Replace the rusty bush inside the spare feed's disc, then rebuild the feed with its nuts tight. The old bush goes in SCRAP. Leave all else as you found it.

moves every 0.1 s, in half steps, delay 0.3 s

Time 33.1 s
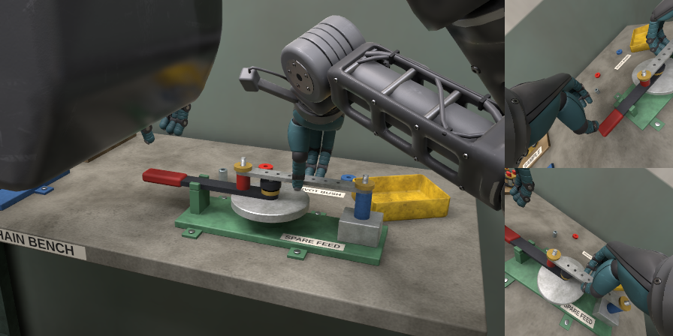C522 R517572421492599506522496597016t515532624i522564625m504562625r488560622e568541321 L465563445500600500440500420040t515481624i521426625m504426625r488425622e358503422

R501464502
R500466500
R500470500
R500482500
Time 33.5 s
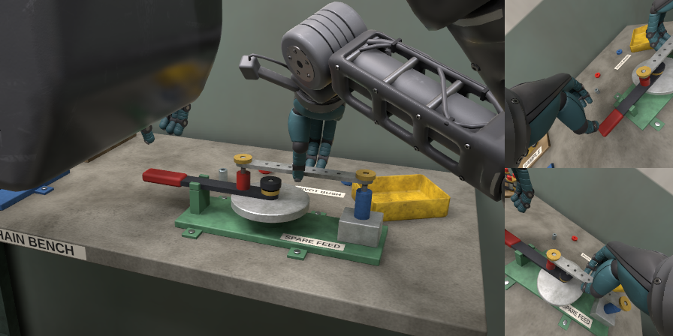C522 R517568421492599506522496597016t515531624i522563625m504562625r488560622e569541322 L465563445500600500440500420040t515481624i521426625m504426625r488425622e358503422

hold
hold
hold
hold
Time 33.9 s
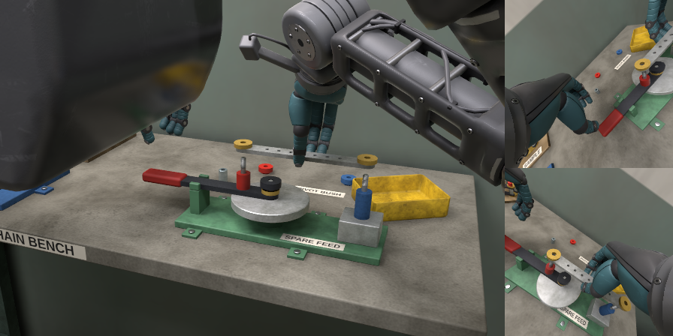C522 R517563421492599506522496597016t515531624i522563625m504562625r488560622e569540324 L465563445500600500440500420040t515481624i521426625m504426625r488425622e358503422

R502484506
R502474514
R506482534
R508504554
R510524574500498500500
R511534586e480500552 L504500499t500501500i500499500m500499500r500499500
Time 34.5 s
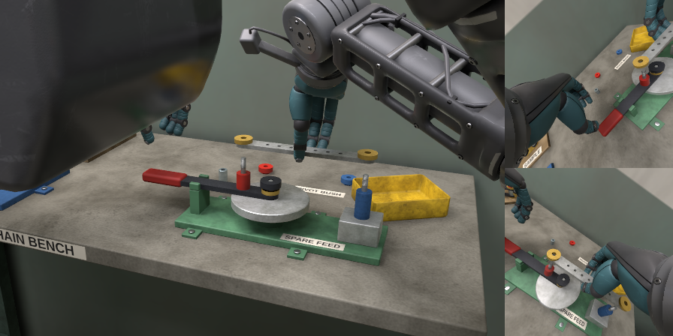C522 R517561422492599506522496597016t515531624i522563625m504562625r488560622e569539325 L465563445500600500440500420040t515481624i521426625m504426625r488425622e358503422

R513538592498496501500 L522496491500494500500
R514540596 L547494477500488500500
R516540595501498502500 L575492465500480500500
R514540596501498502500 L595490455502474499500
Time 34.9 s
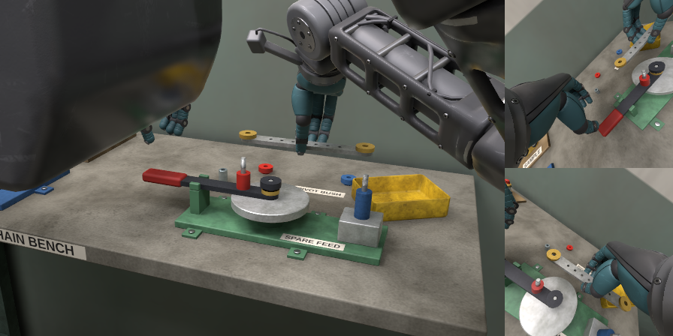C522 R519564436492599506521496598016t515531624i522563625m504562625r488560622e565540334 L465563445500600500440500420041t515481624i521425625m504425625r488425622e358503422

R514540596t501528488m501493497 L606488451502472499500e636528528
R514540594502498499500 L608488451502472501500e643524517
R512544582502498499500 L605488452501472502500e643520505
R509546564 L600492451500472500500e636518492
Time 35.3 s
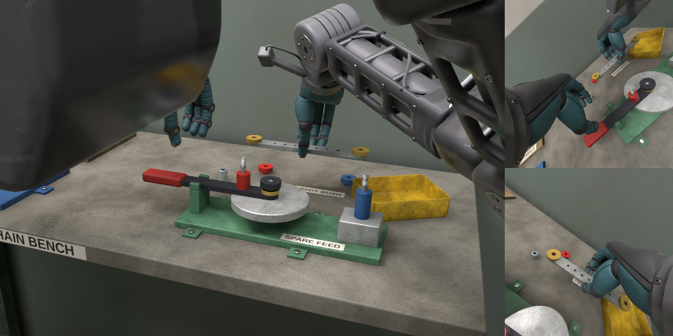C522 R522573455490599504519498598016t515531624i522563625m504562625r488560622e559539346 L478562439500600500451500413042t515481624i521425625m503425625r488424622e374509427

R507548538500498500500 L582508461500478500500
R503542518 L558526472502484499500
R501526504 L529542485
L510548493
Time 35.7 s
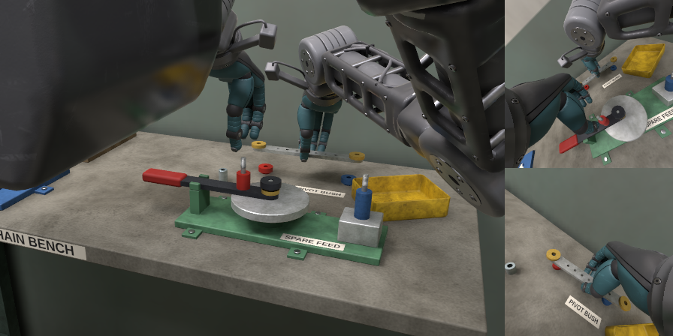C522 R524580470490599504518498598016t515532624i522563625m505562625r488560622e551537358 L497560430500600500467500406042t515481624i521425625m503425625r488424622e402513428

L500534500
hold
hold
hold
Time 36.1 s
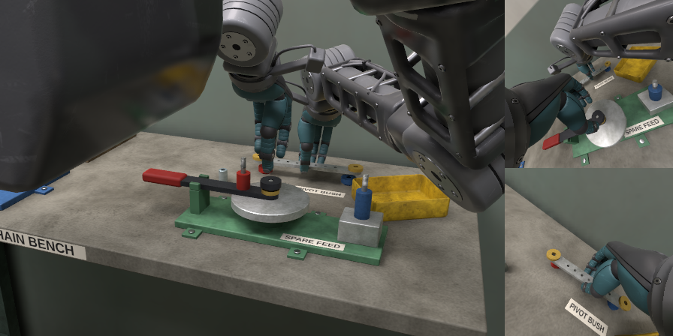C522 R525587473490599504517498598016t515532624i522563625m505562625r488560622e549537359 L507565425500600500476500403042t515481624i521425625m503425625r488424622e412517425

hold
R498506501
R499512502502502499500
R498514501
R498512501t500521492i499487495m500495498r500497499
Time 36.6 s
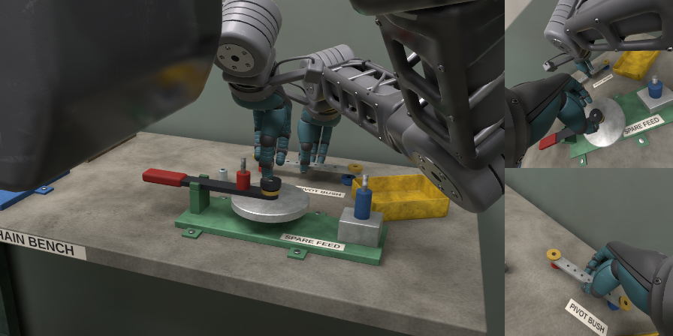C522 R525587473490599504517498598016t515532624i522563625m505562625r488560622e549537359 L507568425500600500476500403042t515481624i521425625m503425625r488424622e412518425

Rt500507498i499496499m500498500r500499500
Rt500499500i500501500m500501500r500501500 L501500502
Rt500497500i500503500m500503500r500503500
Rt500496500i501505500m500505500r500505500
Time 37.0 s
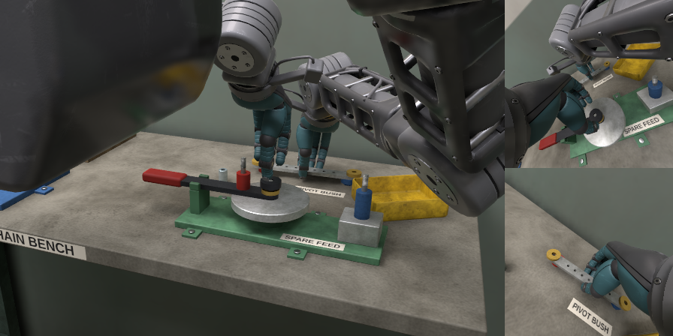C522 R524590474490599505518497598016t515531624i522563625m505562625r488560622e548538359 L507568425500600500476500403042t515481624i521425625m503425625r488424622e412518425

Rt500491500i500509500m500509500r500511500
Rt500493500i500505500m500506500
Rt500496500i499502500
hold
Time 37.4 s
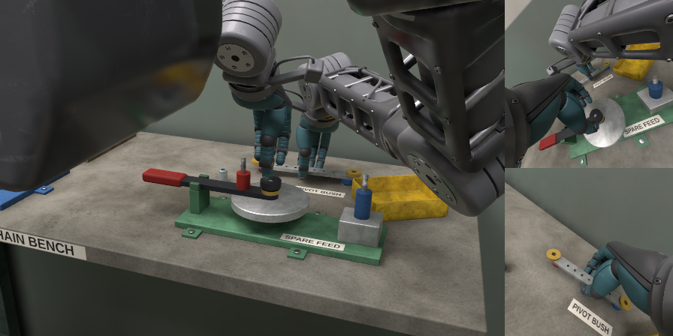C522 R524590474490599505518497598025t515527624i522568625m505566625r488565622e548538359 L507568425500600500476500403042t515481624i521425625m503425625r488424622e412518425

hold
Rm499501500
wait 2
R501476498 L498512501
R504452493499498498500t500505500i500495500m500495500r500493500 L496524501
R515438473t500511500i500489500m500489500r500488500 L496534501
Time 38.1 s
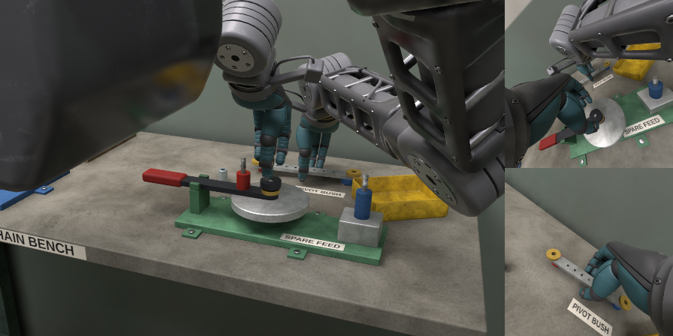C522 R524590474490599505518497598035t515521624i521572625m504572625r488573622e548538359 L507568425500600500476500403042t515481624i521425625m503425625r488424622e412518425

R526444446499496496500t500511500i500489500m500489500 L501532504t500499500i500501500m501501500r500501500
R538452419497496497500t500503500i500499500m500499500r500496500e569496437 L503522511e502500499
R543454408497494497500t501512497i500494498m501497499r500498500 L508510520m500501500
R546456405497494497500t500501500i500498500m500499500 L517502522
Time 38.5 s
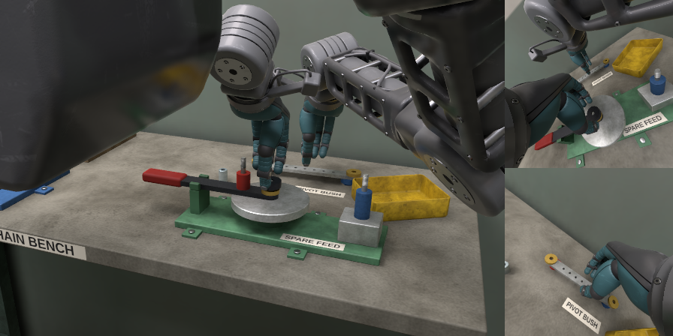C522 R526581470492600505517496598021t515528624i521564625m504565625r488564622e551537358 L506573425500600500476500403042t515481624i521425625m504425625r488424622e411520424

R546458405497492497500t501510497i500492498m500495499 L522500516
R546458405497492497500t499497502i500501501m500498501 L525498520t501493500
R547458406497494497500t500507498i500497499m500498499 L521496529t502491500
R547456406497494497500t499495501i500504501m500501500 L511496536t502488500
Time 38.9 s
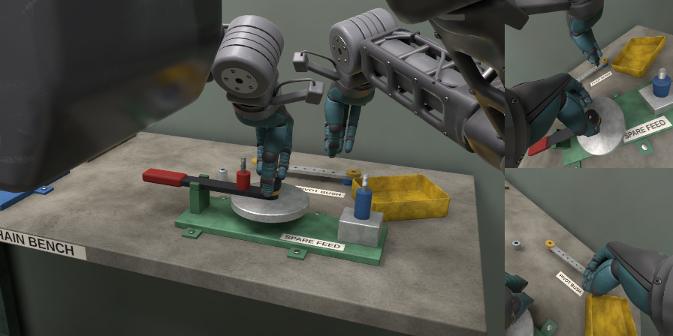C522 R534572452494600504513497599009t515536623i521559625m504561625r488561622e565536343 L509575428500600500476500403046t514487624i521426625m504426625r488425622e412520424

R547458406497494497500t500496501i500502501m500501500 L499498538t500485499
R545458407497494497500m500501501 L486500536t496486498
R540464411497494497500 L476500526t494490498
R532482426497494497500 L470502511t492496499
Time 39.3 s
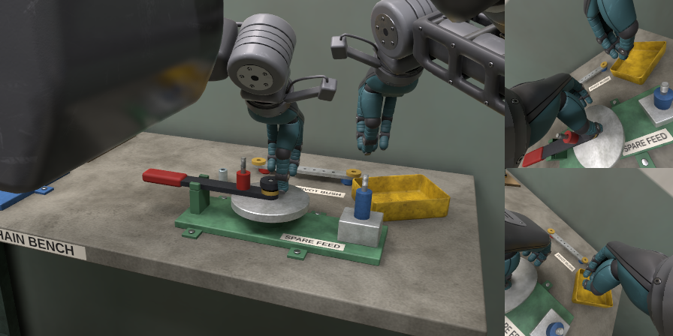C522 R544563432497600502509498600006t515537623i521559624m504560624r488561622e577531326 L512575432500600500476500403045t521486625i521426625m504426625r488425622e415519423

R524504447 L472500496t496502500
R514528471498498499500 L475500487t498507501e479496506
R505538488 L479500479t500509502
R501532496 L489502472t501510502
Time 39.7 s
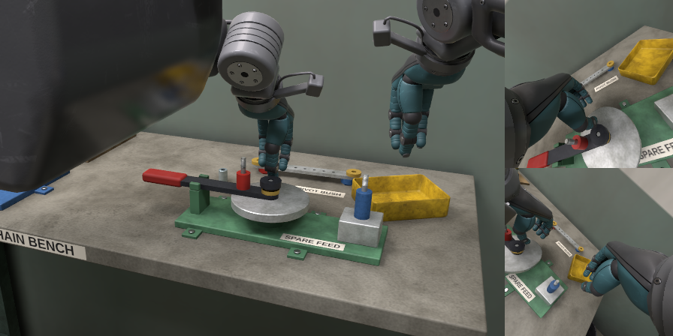C522 R552558416499600500505500600011t515533624i521560625m504560625r488560622e586518309 L508575436500600500476500403031t515471623i521426625m504426625r488425622e411519424

L500502465498500501500t501512502
L514502464t503511501
L524502474t505509501
L532500488t507505500
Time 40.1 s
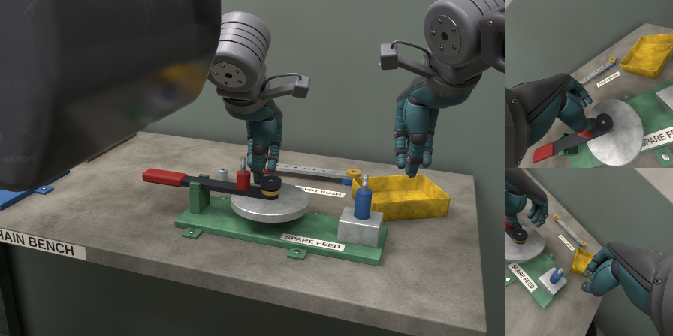C522 R553564413500600500504500600011t515533624i521560625m504560625r488560622e587516305 L504575433500600501476501403035t512475624i521426625m504426625r488425622e408519425

L532498501t508500500
L529496512t507496500
L522498525t505492500
L511498530t501491500
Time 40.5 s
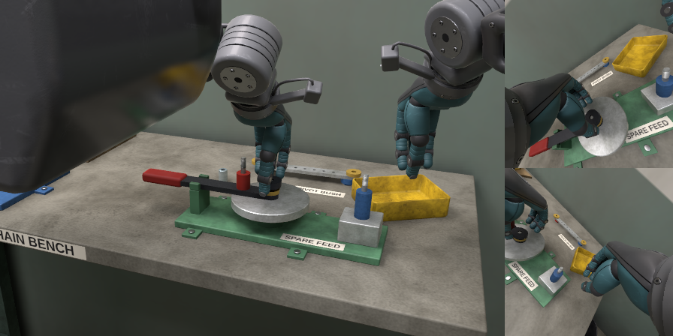C522 R553564413500600500504500600011t515533624i521560625m504560625r488560622e587516305 L508575428499600500476500403049t512490625i521426625m504426625r488425622e412520424

R499500502 L500498534t499489500
L487498533t497488499e486488508
L477500528t496490499
L469502516t494494499
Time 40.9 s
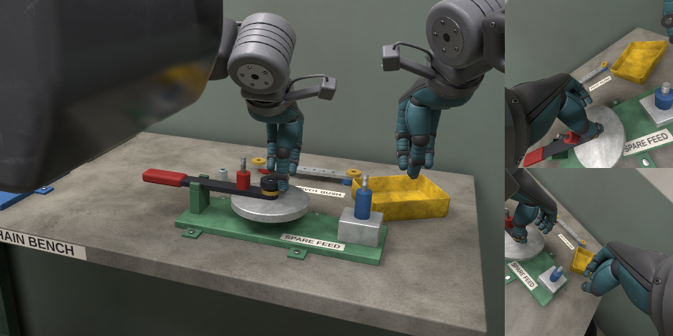C522 R553564413500600500504500600011t515533624i521560625m504560625r488560622e587516305 L512575432500600499476499403048t521488625i521426625m504426625r488425622e415520423

L468504497t492499500
L474502485t493502500
L482502474t493506501
L488504468t495508501
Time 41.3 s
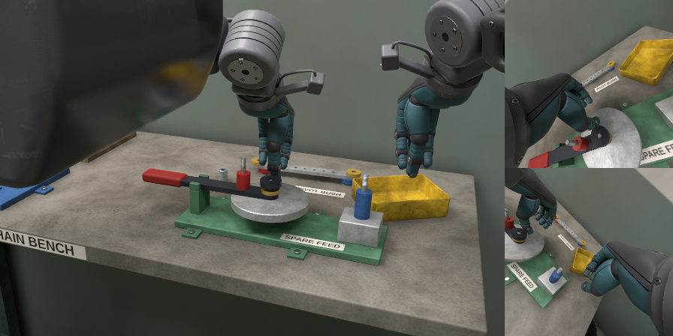C522 R553564414500600500504500600011t515533624i521560625m504560625r488560622e587516305 L508575437500600500476500403033t519474623i521426625m504426625r488425622e412518425

L498504465t498511501
L511502467t502512501
L523502472t504511501
L531500484t506507501
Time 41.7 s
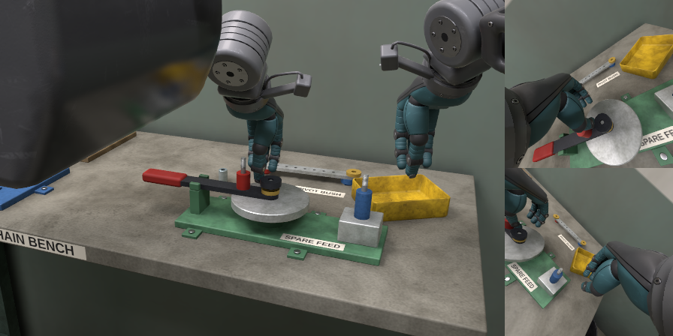C522 R553564414500600500504500600011t515533624i521560625m504560625r488560622e587516305 L505574434500600500476500403031t511472623i521426625m504426625r488425622e408519425

L533500498t508502501
L529498514t509498501e525492499
L522498525t508494501e518488503
L512496534t506490500
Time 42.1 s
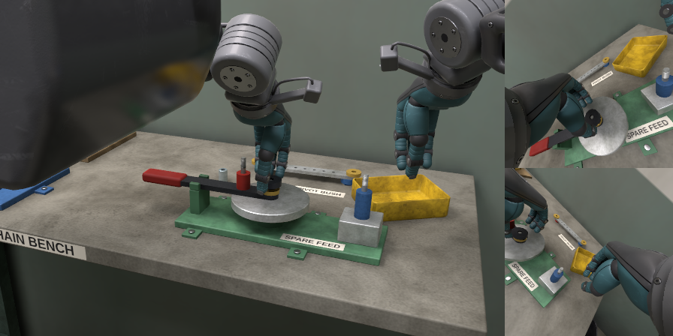C522 R553564413500600500504500600011t515533624i521560625m504560625r488560622e587516305 L508575428499600500476500403048t509488624i521426625m504426625r488425622e411520424

L500498535t503487500
L490498535t499486499
L479500527t497488499
L471500515t495492499
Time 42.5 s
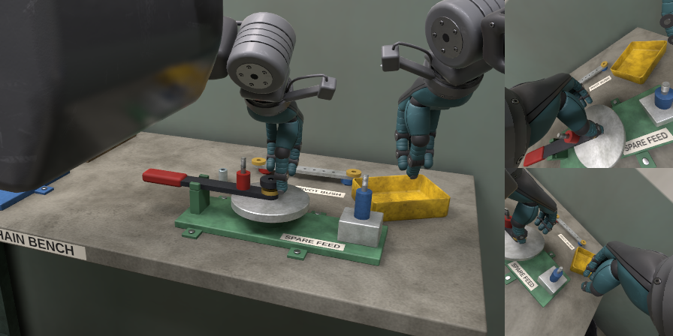C522 R553564413500600500504500600011t515533624i521560625m504560625r488560622e587517305 L512575432500600499476499403049t521490625i521426625m504426625r488425622e415519424

L468502499t493498500
L473502485t492502501
L480502475t492505501
L488504468t493509501
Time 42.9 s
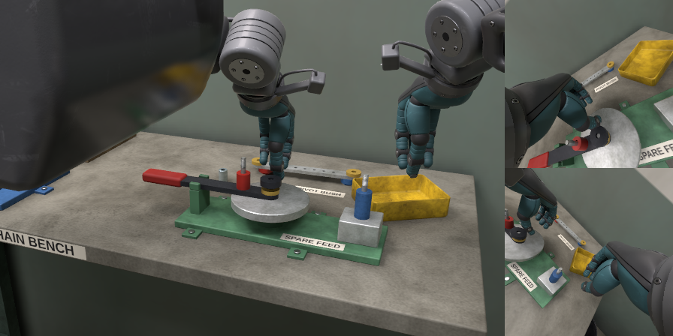C522 R553563413500600500504500600011t515533624i521560625m504560625r488560622e587517305 L509574436500600500476500403034t523474624i521426625m504426625r488425622e412518425

L498504465t495512501
L511504467t499514502
L523502472t502512501
L531500484t505508501e530498495
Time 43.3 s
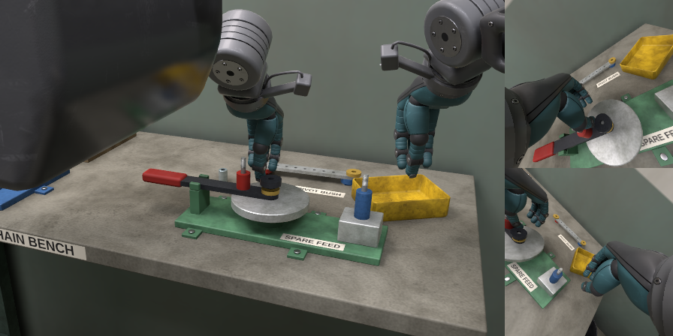C522 R553563414500600500504500600011t515533624i521560625m504560625r488560622e587517305 L505574434500600500476500403029t512470623i521426625m504426625r488425622e408519425

L531498499t507503501e529494498
L529498514t509499501e522494497
L522498525t510495500e516494499
L514498531t509490500
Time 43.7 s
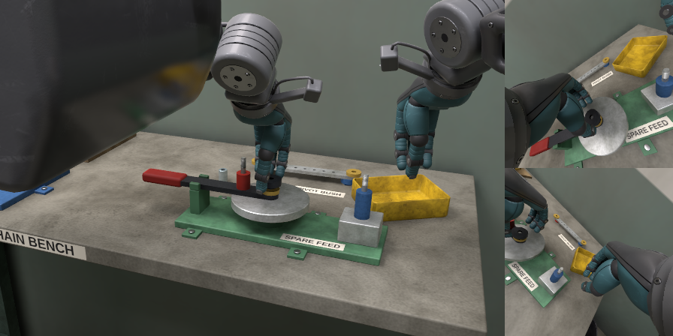C522 R553564413500600500504500600011t515533624i521560625m504560625r488560622e587517305 L508575428499600500476500403048t507488624i521426625m504426625r488425622e411520424

L503496537t505486499
L490498536t500484499
L480498529t498486499
L471500515t496490499
